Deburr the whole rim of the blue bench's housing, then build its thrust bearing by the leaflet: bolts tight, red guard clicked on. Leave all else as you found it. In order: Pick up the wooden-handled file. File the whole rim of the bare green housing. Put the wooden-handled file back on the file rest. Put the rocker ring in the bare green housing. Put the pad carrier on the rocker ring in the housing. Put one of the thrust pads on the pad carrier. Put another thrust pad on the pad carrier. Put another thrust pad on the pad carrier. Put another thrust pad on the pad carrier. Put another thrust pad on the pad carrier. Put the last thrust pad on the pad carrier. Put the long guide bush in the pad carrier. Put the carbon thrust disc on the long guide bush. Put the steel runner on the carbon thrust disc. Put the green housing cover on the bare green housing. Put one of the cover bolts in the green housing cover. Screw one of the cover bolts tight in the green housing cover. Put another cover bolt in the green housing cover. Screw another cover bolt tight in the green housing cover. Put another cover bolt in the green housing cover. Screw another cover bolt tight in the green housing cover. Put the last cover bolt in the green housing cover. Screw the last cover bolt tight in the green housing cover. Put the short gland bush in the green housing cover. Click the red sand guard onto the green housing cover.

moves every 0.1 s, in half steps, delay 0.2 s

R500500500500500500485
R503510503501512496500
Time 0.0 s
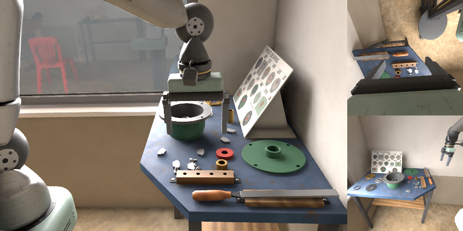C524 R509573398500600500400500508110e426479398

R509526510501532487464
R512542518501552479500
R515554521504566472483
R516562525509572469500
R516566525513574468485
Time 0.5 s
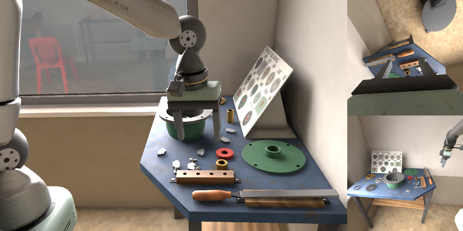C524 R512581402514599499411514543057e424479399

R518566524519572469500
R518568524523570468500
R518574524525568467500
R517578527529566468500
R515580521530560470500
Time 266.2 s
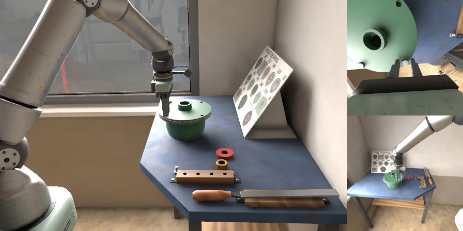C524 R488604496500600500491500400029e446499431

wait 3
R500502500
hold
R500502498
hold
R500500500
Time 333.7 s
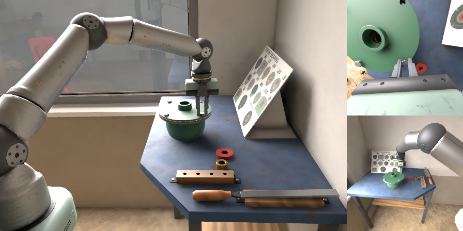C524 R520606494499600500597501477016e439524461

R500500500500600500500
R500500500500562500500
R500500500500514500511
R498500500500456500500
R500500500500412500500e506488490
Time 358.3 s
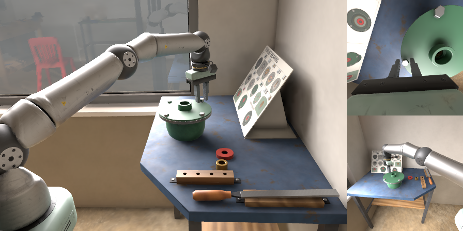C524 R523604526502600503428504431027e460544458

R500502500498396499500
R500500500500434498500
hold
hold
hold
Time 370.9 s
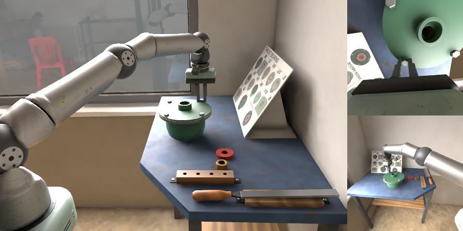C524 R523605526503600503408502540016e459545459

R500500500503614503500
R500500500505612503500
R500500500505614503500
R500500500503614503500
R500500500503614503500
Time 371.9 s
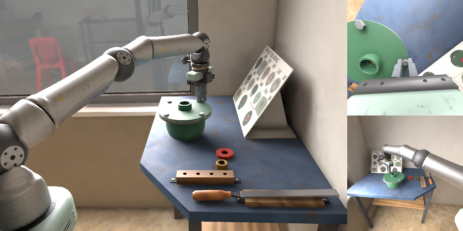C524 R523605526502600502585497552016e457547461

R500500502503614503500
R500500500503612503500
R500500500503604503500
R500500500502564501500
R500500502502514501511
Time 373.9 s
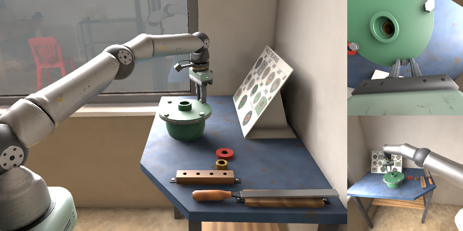C524 R523605526503600503445499583027e458545460

R498500500497386497500
R500500500497386497500
R500500500497386497500
R500500500497388497500
R498500500497388497500
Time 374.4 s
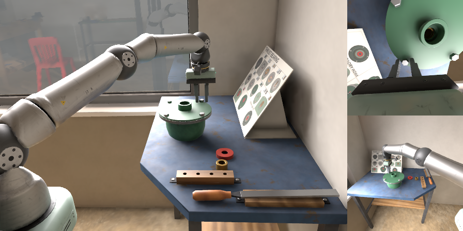C524 R523605526502600503401502490027e460545458

R500500500497386497500
R502500500497386497500e500500500
R500498500497386497500
R498500500498396499500
R500500500500436498500
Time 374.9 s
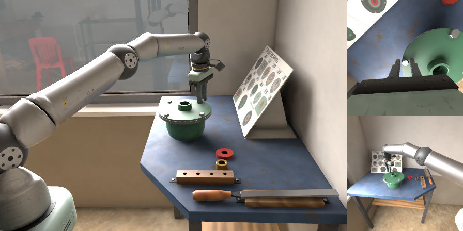C524 R523605526502600502463503407027e460545458

R502500500500478500500
R498498500500496500500
R500502500
hold
hold
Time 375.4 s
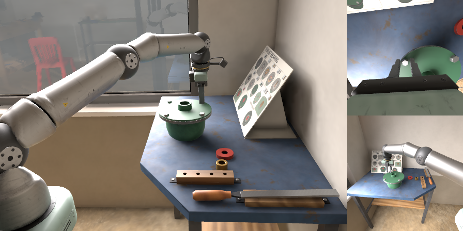C524 R523605526502600503492503400027e461544457

R500500500500546502473
R500500500503592503500
R500500500503606503500
R500500500502606501500
R500500500502606501500
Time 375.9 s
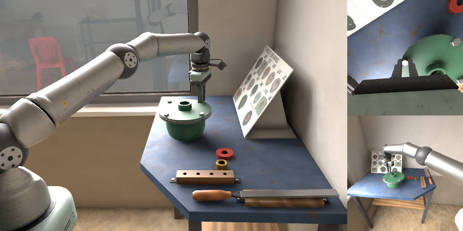C524 R523605526502600503441504420016e460544458

R500500500503606503500
R500500500503606503500
R500500500503606503500
R500500500503606503500
R500500500503606503500
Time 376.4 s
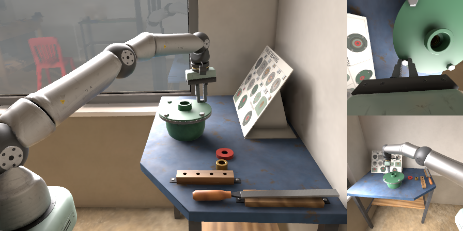C524 R523605526503600503400503509016e458544459

R500500500503606503500
R500500500503606505500
R500500500505606505500
R500500500505606503500
R500498500503606503500
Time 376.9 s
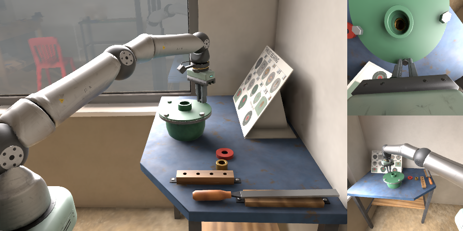C524 R523605526503600503455499589015e458545460

R500498500503604503500
R500498500503604503500e494510508
R500498500503606503500
R500498500502606501500
R500498502502608501500
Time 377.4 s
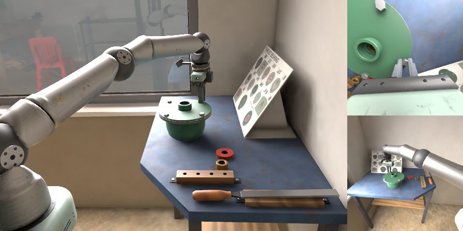C524 R523605526502600502552497585016e457547461

R500498502503606503500
R500498502505606503500
R500498502504606501500
R500498502502598501500
R500498502502560501500
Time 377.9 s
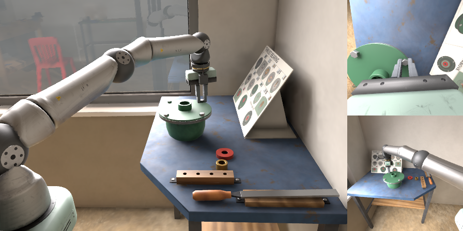C524 R523606526502600502600498499016e456548462

R500498502502520501500
hold
hold
R500498502500454498511
R500498502500406498500
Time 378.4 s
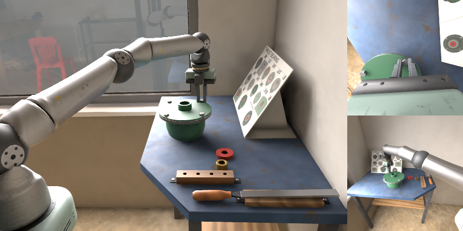C524 R523606526502600502596499472016e456549462

R500498500500390498500
R501500498497390497500
R500500500497392497500
R500502500498392499500
R500500500498392499500
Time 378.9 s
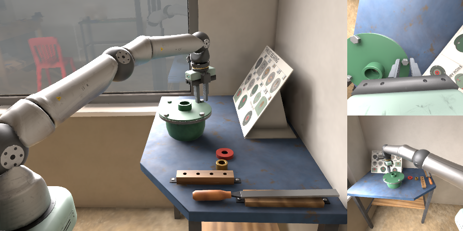C524 R523605526503600502576497564027e457547461

R500500500497390497500
R500500500497390497500
R500500500498400499500
R500500500500438498500
hold
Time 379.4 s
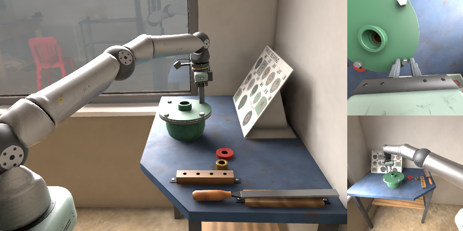C524 R523605526502600502485498599027e458546460

hold
hold
R500500500500538502474
R500500500500578502500
R502500500502590501500e496508509
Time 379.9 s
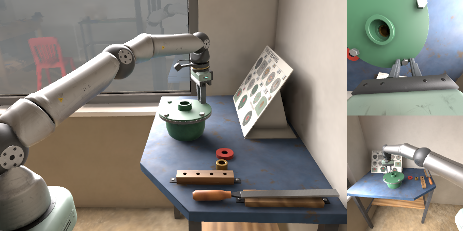C524 R523605526503600503487498599025e458545460

R500502500503590503500
R500502500503590503500
R500502500502586501500
R500502500502554500500
R500502500500520500500
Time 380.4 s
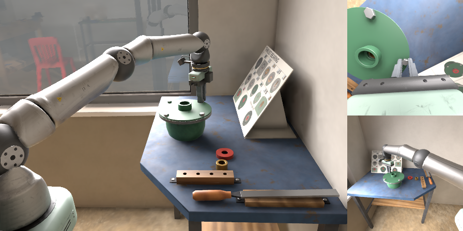C524 R523605526502600502565497576017e457547461

hold
hold
R502502500500544502500
R502502500502580501500
R500502500502558501500
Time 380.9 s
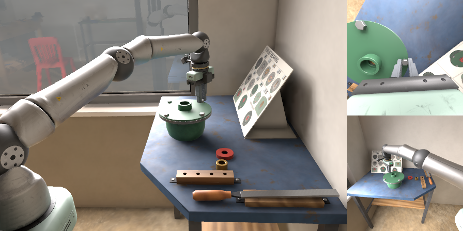C524 R523605526502600502580497560017e457548461

hold
hold
hold
R500502500500542500500
R500502500500578502500
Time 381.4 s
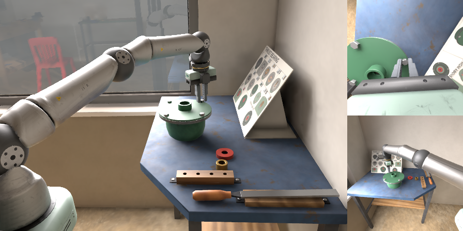C524 R523605526502600503593497537017e457547461

R500504500502556501500
R500504500
hold
hold
R500504500500546502500
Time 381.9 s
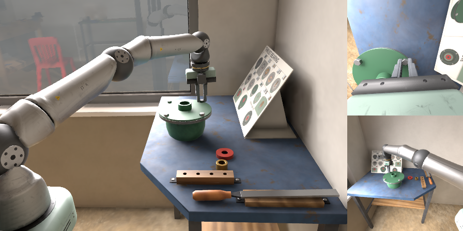C524 R523605526502600503600498501015e456547462

R500504500501580504500
R500504500500558502500
R500504500500524500500
hold
hold
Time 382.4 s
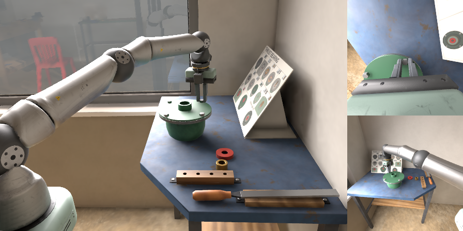C524 R523605526502600503593499463017e456548462

R500504500498454499510
R500504500498408499500
R500504500498392499500
R500498500497390497500
R500498500497390497500
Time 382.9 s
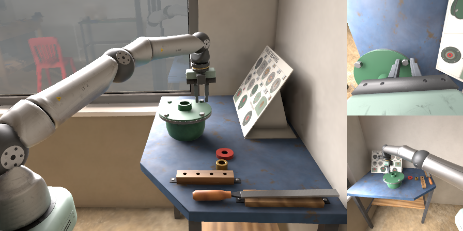C524 R523605526502600502598498517027e457548461

R500500500498392499500
R500500500498392499500e498500499
R500500500499392496500
R500500500497392497500
R500498500497398497500
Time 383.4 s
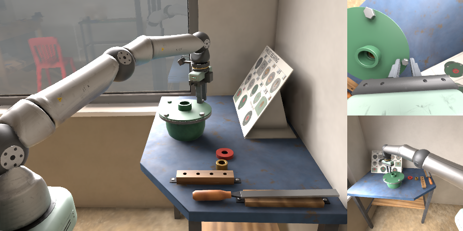C524 R523605526503600503534497594027e457546461

R500502500498438499500
R500500500500480500500
hold
R500498500500500500500
hold
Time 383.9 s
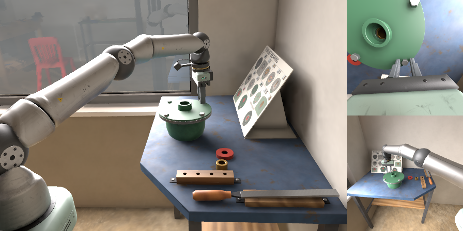C524 R523605526503600503486498599027e457546460

hold
R500502500500542502473
R500500500502578501500
R500500500502556501500
R500500500500520502500
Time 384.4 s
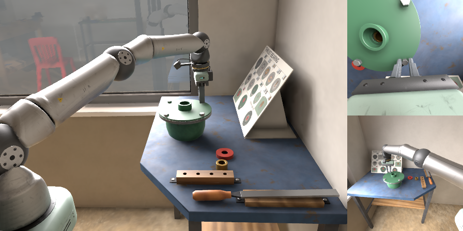C524 R523605526503600503515497599017e457546460

hold
hold
hold
hold
R500502500502542500500
R500502500502576501500
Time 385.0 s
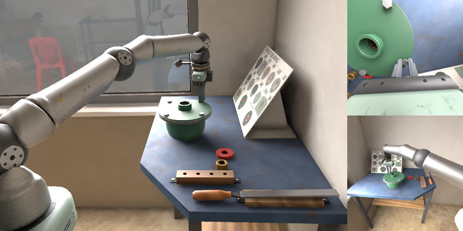C524 R523605526502600502524497597016e457547460

R500502500500554502500
R500502500500522500500
hold
hold
R500502500500544502500
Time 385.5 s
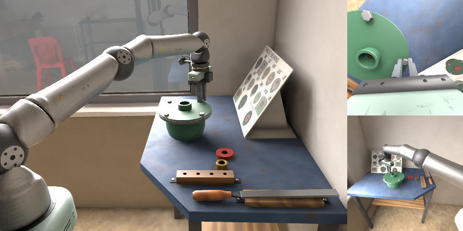C524 R523605526503600502558497582016e457546461

R500502500503580503500
R500502500502560501500
hold
hold
hold
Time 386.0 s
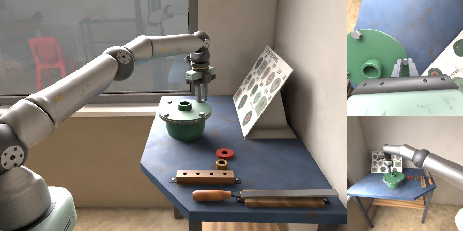C524 R523605526502600503584497553017e457547461

R500504500500542502500
R500504500500578502500
R500504500500556502500
R500504502500520500500
hold
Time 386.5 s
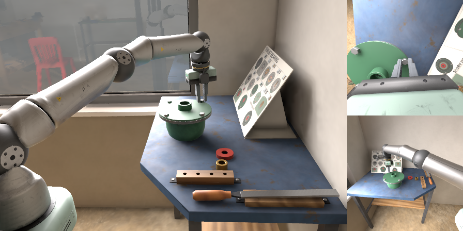C524 R523605526502600502598498519016e457548461

hold
R500504502502540501500
R500504502502574501500
R500504500500556500500
R500504500500522500500
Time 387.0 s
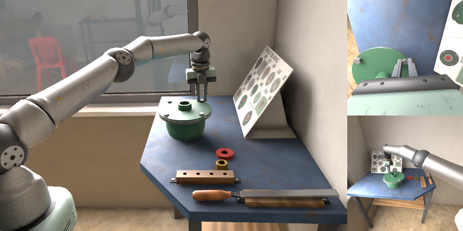C524 R523605526502600502599498489016e457548461

hold
hold
R500506500500544502500
R500506500502580501500
R500506500500558502500
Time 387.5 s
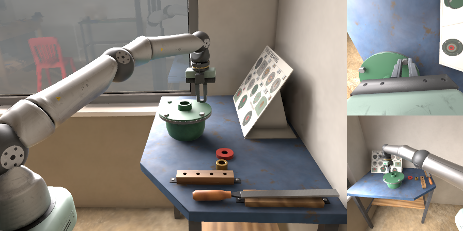C524 R523605526502600502595499467017e457548461

hold
R500506502500504500500
hold
hold
R500506500500452500510
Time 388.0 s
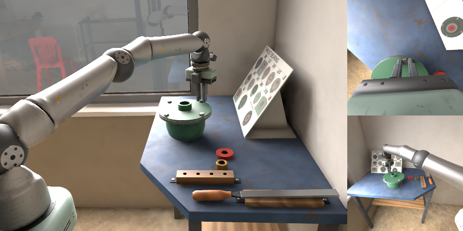C524 R523605526502600502583499444016e456548461

R500506500498406499500e499504502
R500502500497390497500
R500500502497390497500
R502498500497392497500
R500500500497392497500
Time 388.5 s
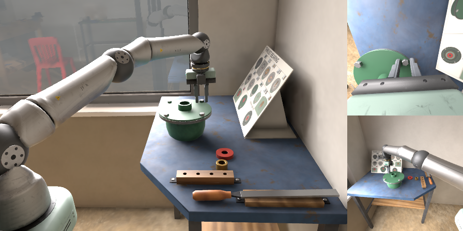C524 R523605526502600502598497518026e456548462

R498498500498390499500
R500500500498390499500
R502502500497392497500
R498500500499400496500
R500500500500438498500
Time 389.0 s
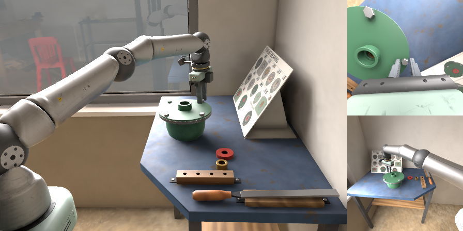C524 R523605526503600502534497594026e457546461

R500498500498478500500
hold
hold
hold
hold
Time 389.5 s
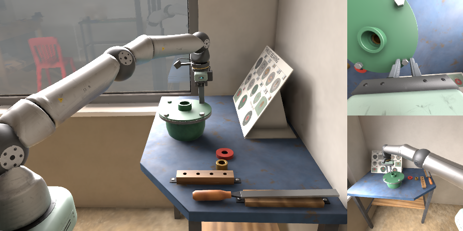C524 R523605526502600502506498600026e458546460

R500500500502542501474
R500500500502578501500
R500500500502556501500
R500502500500520500500
hold
R500502500500500500500
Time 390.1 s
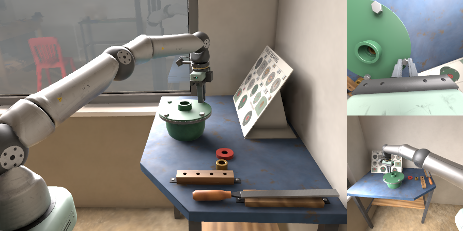C524 R523605526503600502544497590015e457546461

hold
hold
R500502500502542501500
R500502500502578501500
R500502500500558502500
R500502500500522502500
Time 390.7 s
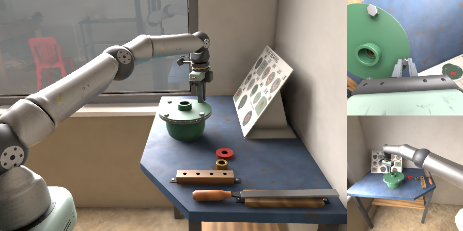C524 R523605526503600503561496579017e457546461

hold
hold
R500502500500544500500
R500502500500580502500
R500502500502558501500
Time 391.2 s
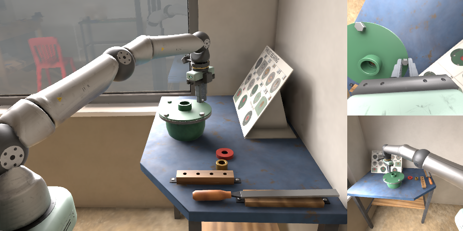C524 R523605526502600502576497564017e457547461

R500504500502520500500
R500504500500504500500
hold
hold
R500504500500542500500
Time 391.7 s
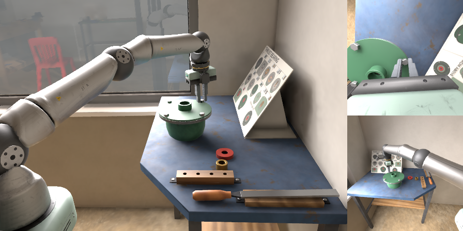C524 R523605526502600503594497534016e457547461

R500504500500578502500
R500504502500554502500
R500504502500520500500
hold
hold
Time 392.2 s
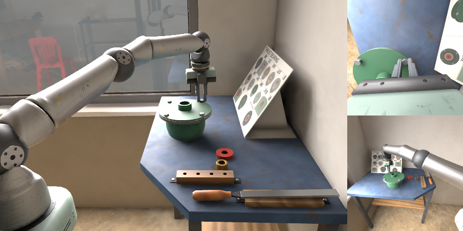C524 R523605526502600502600498499015e457548461

R500504500502544501500
R500504500502580501500
R500504500500560502500
hold
hold
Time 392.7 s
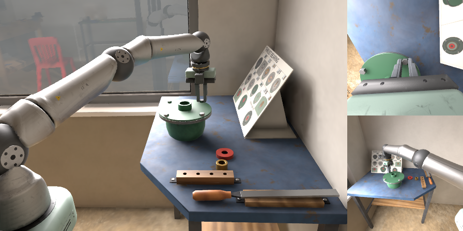C524 R523605526502600502593499464017e456547461

R500506500500502500500
hold
hold
R500506500498454499510e499508504
R500504500498408499500
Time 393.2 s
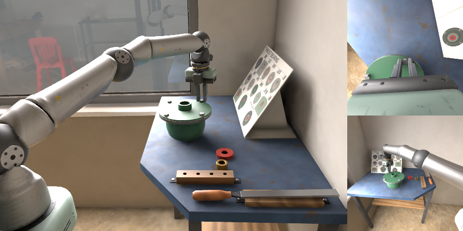C524 R523605526502600503592499460016e456547461

R500500502498392499500
R502496500499392496500
R500500500497392497500
R498500500497392497500
R502502500497392497500
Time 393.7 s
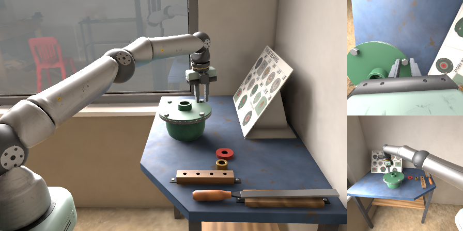C524 R523605526502600503590497544026e457547461

R498500500498390499500
R498498500498390499500
R502500500497400497500
R500500500500438498500
R500500500500478500500
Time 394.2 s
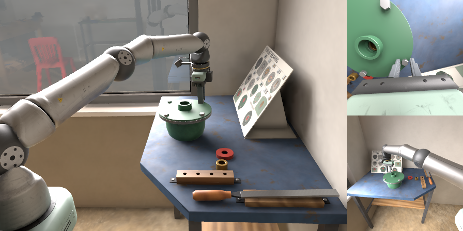C524 R523605526502600503507497600026e457546460

hold
hold
R500502500500544502474
R500500500500580502500
R500500500500556502500
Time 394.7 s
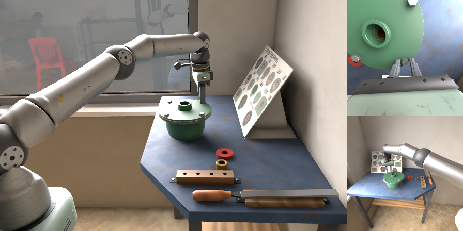C524 R523605526502600503493497600026e458546460

R500502500502518500500
hold
R500502500500500500500
hold
hold
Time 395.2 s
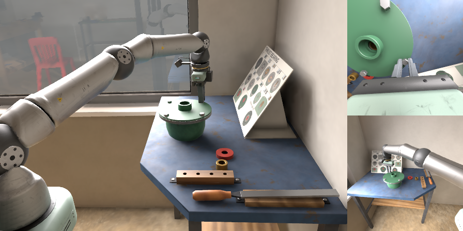C524 R523605526503600503528497596016e457546460

R500502500500498500514
hold
hold
hold
hold
